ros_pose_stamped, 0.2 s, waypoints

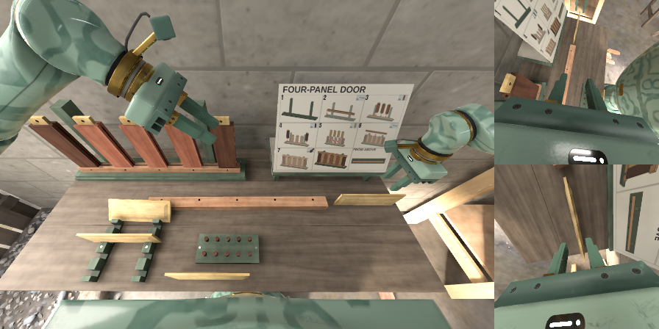R 424 -442 165, 0 0 -100, 100 0 0, 34. L 396 69 390, 1 -71 -71, -100 0 -1, 35. Base. Head 0 51. Camera 144 -1 600, 62 0 -78, 0 -100 0
right_pose: {position: {x: 0.4242, y: -0.4422, z: 0.1653}, orientation: {x: 0.707, y: 0.707, z: 0.001, w: 0.000}}
right_gripper: {position: 0.0339}
left_pose: {position: {x: 0.3965, y: 0.0692, z: 0.3899}, orientation: {x: 0.651, y: -0.655, z: 0.274, w: 0.267}}
left_gripper: {position: 0.0355}
base: {forward: 0.0000, left: 0.0000, turn_left: 0.000}
head: {pan: -0.001, tilt: 0.898}

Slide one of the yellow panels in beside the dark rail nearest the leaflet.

right_pose: {position: {x: 0.4240, y: -0.4412, z: 0.1619}, orientation: {x: 0.707, y: 0.707, z: 0.000, w: 0.000}}
left_pose: {position: {x: 0.3966, y: 0.0702, z: 0.3898}, orientation: {x: 0.651, y: -0.655, z: 0.274, w: 0.268}}
base: {forward: 0.0000, left: 0.0002, turn_left: 0.000}
head: {pan: -0.004, tilt: 0.896}
